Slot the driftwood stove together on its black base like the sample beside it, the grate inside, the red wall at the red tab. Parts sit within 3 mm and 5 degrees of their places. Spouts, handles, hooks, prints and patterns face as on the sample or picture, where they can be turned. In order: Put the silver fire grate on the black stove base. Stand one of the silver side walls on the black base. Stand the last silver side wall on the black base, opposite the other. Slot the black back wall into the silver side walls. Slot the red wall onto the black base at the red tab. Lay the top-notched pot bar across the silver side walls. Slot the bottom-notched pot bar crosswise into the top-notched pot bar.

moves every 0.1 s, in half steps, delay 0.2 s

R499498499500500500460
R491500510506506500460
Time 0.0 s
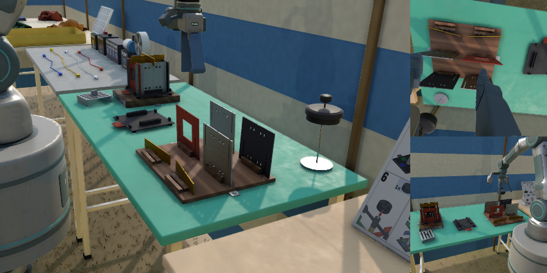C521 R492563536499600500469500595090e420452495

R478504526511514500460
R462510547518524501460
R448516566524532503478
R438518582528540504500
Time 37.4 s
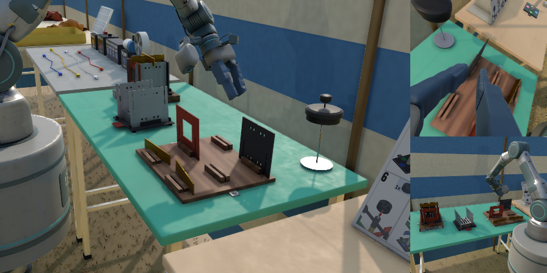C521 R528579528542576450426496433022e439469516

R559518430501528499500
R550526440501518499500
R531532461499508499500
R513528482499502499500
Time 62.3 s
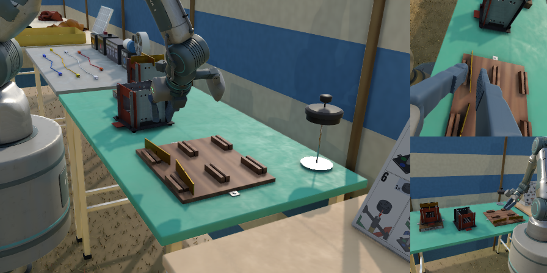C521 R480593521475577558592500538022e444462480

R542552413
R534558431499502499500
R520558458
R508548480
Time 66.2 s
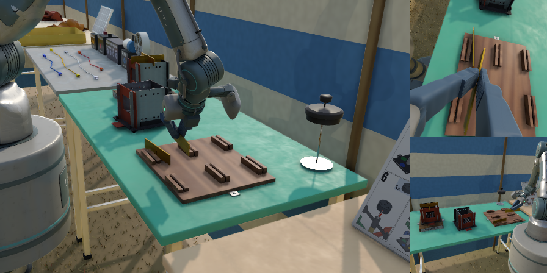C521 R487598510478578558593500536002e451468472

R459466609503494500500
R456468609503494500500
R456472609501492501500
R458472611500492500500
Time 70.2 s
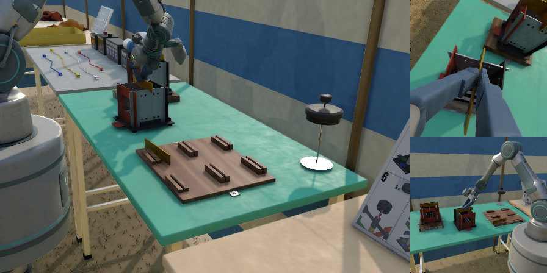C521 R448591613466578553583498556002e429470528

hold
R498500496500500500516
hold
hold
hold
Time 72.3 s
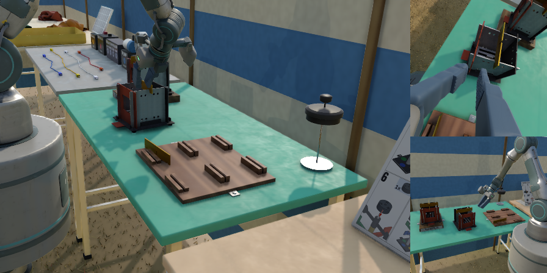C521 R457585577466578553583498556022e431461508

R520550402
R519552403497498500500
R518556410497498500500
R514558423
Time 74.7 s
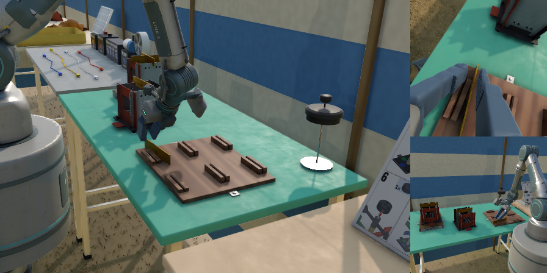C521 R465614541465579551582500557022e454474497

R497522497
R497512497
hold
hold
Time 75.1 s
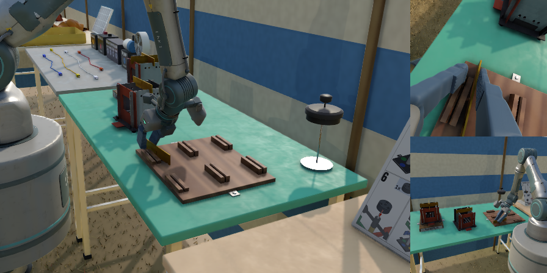C521 R465620540465579551582500557022e458478498

hold
R499498501500498500478
hold
hold
hold
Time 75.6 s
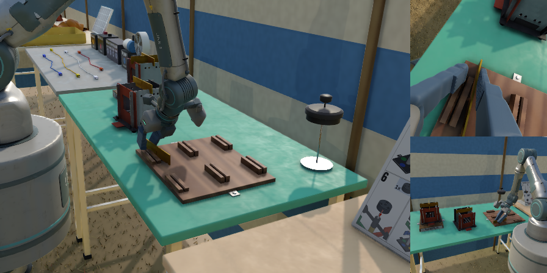C521 R465620540464579550582500558016e459479498

R499486499
R499468499
R497442506499504499500
R497420519496512496500
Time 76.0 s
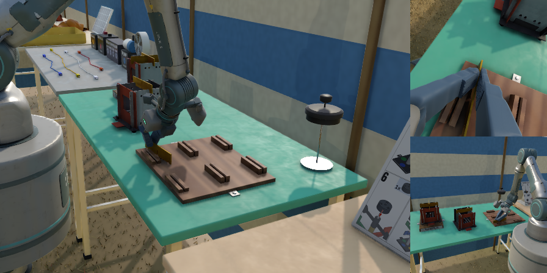C521 R465619541464579550581500558002e459478499

R496410537494520492500
R494416554492528488500
R494428565494534486500
R494438571494538486500
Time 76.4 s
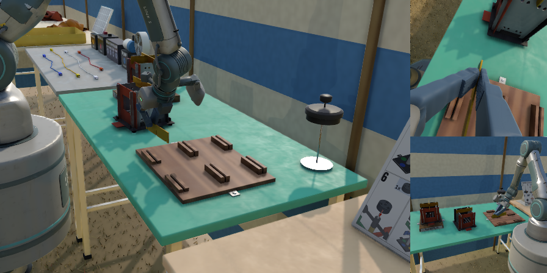C521 R465603545472582551587498550002e446467497

R494444571495538487500
R494448571497538486500
R494452571498540487500
R494456571501540490500
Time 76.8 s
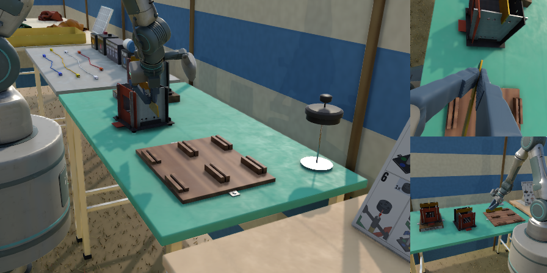C521 R464592560494586551596492526002e427456500

R494458571502540491500
R494460571505538491500
R494462571505538494500
R494464568507540495500
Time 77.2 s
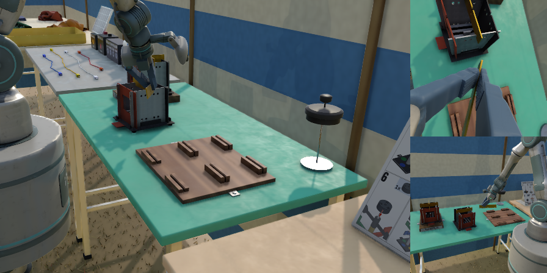C521 R463584575514586550599485498002e415452502

R494466565508540497500
R494468563510540498500
R494472560510538501500
R494474560510538501500
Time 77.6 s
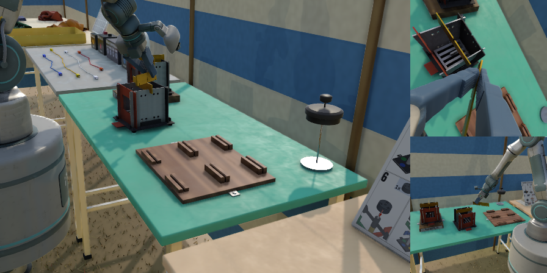C521 R462577589530583547594483470002e408451506

R494478557511538502500
R492482556511538502500
R492486553512538505500
R494492551513538507500
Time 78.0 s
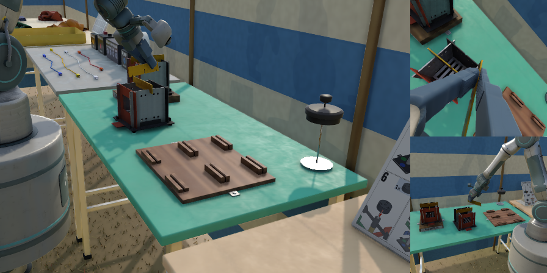C521 R461573601542580543582487444002e405453513

R494502548513536507500
R495516544513534507500
R493528534509526505500
R497536519506514503500
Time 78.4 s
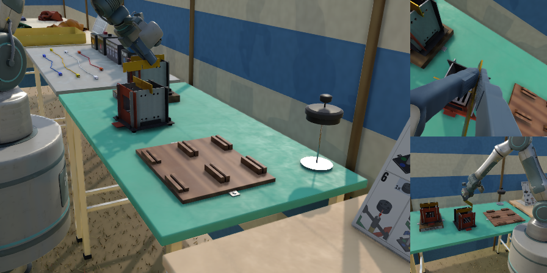C521 R460573612549579537565496424002e403456521

R497530506503506503500
R499516499
hold
hold
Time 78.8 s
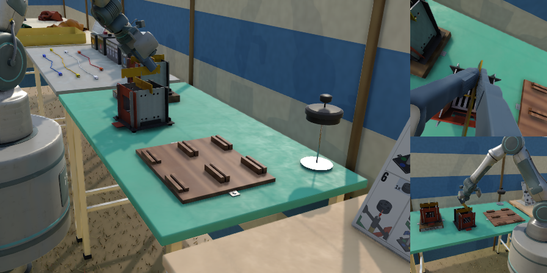C521 R459580616551579535556500417002e404461529

hold
hold
R500496494
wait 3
R500504497499502499500
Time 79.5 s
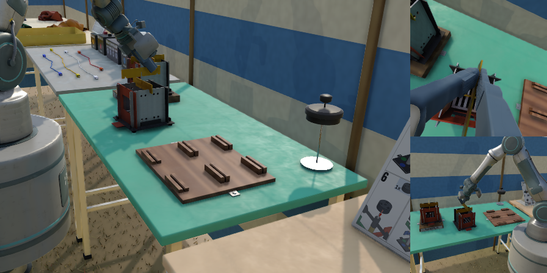C521 R459580616550579535556500417002e404461529

R501512499497502497500
R501518499
R499518499
R498520496
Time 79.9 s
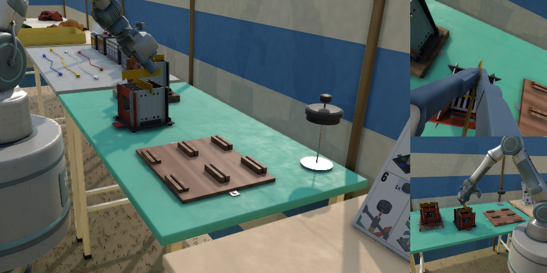C521 R460582616552579533556498417002e404462531

R498522496
R500522497
R499520499
R499516499
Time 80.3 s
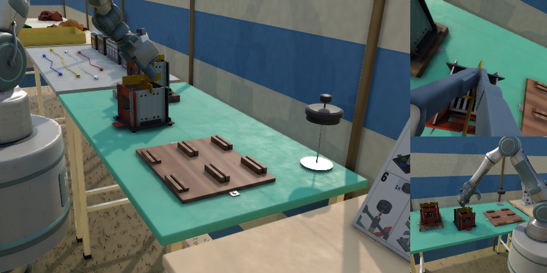C521 R460587616552579533556498417002e405464534

R498514496
R498510496
R498506496
hold
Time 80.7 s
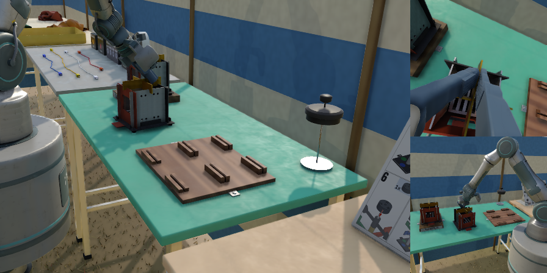C521 R460591616552579533556498417002e406466536

hold
hold
hold
R499498499501500499526
hold
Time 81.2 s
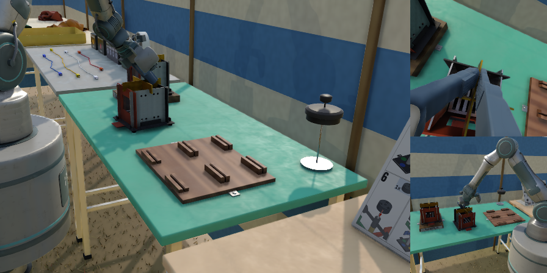C521 R460592616551579533556498417002e406467537

hold
hold
R500496497
hold
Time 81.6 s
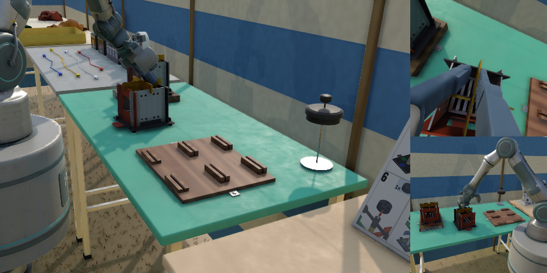C521 R460592616552579533556498417029e406467537

R500484494
R502466491
R502438489
R499418486
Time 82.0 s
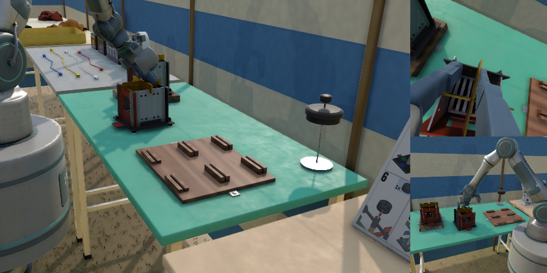C521 R460591616552579533556498417032e406467536

R494408480
R488410472
R485424469
R485444469
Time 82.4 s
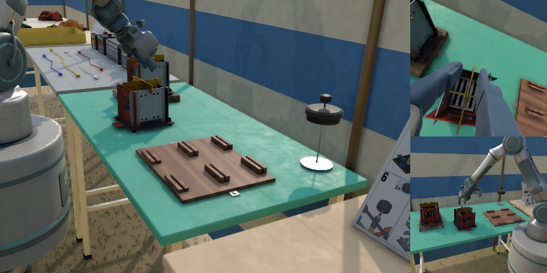C521 R460577613552579534556499417032e403460527

R488468478
R494484489
hold
hold
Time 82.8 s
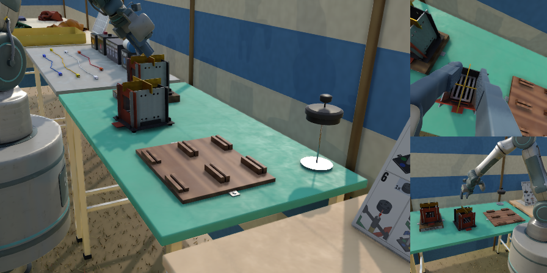C521 R457565608552579534556499417032e400454517

R498498496
hold
hold
hold
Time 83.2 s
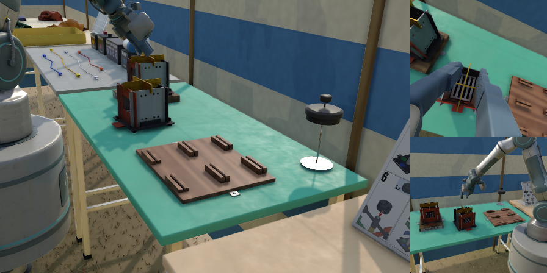C521 R457565608552579533556498417032e400453516

hold
hold
hold
hold
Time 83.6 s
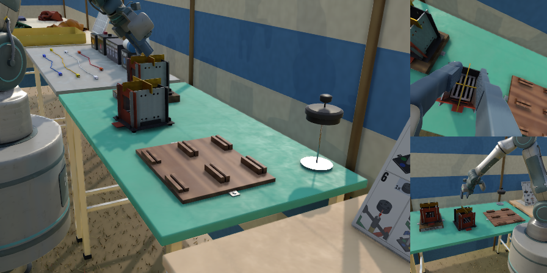C521 R457565608552579533556498417032e400453516

hold
hold
hold
hold
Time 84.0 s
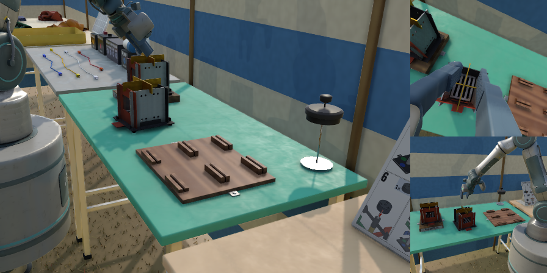C521 R457565608552579533556498417032e400453516

done
